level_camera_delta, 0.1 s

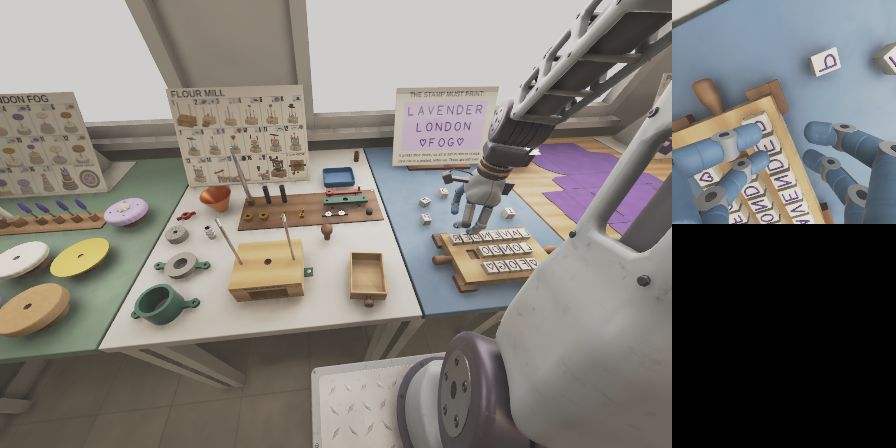R 325 421 396, 0 100 -1, 25 1 97, 33, tips 18 -25 130, 18 24 131, -18 26 147, -18 -22 147. Base. Camera 489, 0 73 68, 100 0 0

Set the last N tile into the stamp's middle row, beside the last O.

R479500559500533500501t500500500i500500500m500500500r500500500 B500500500
